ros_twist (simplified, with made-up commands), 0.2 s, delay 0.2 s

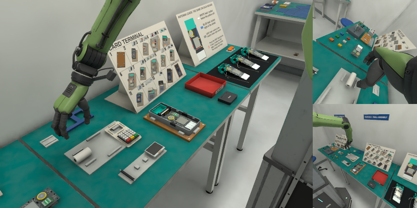R 271 -559 960, 1 -1 -100, 98 19 1, 64, tips 15 7 125, 24 86 125, 6 86 126, -10 40 66. Base. Camera 455 33 1443, -53 -63 -57, -76 65 0

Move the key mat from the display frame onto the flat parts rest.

twist: {linear: {x: -0.165, y: -0.006, z: -0.087}, angular: {x: 0.00, y: 0.00, z: -0.07}}
gripper: {position: 0.063}
thumb: {thumb_x: 0.000, thumb_y: 0.000, thumb_z: 0.000}
index: {index_x: 0.000, index_y: 0.000, index_z: 0.000}
middle: {middle_x: 0.000, middle_y: 0.003, middle_z: -0.005}
ring: {ring_x: 0.000, ring_y: 0.000, ring_z: 0.000}
cmd_vel: {linear: {x: 0.000, y: 0.000}, angular: {z: 0.00}}
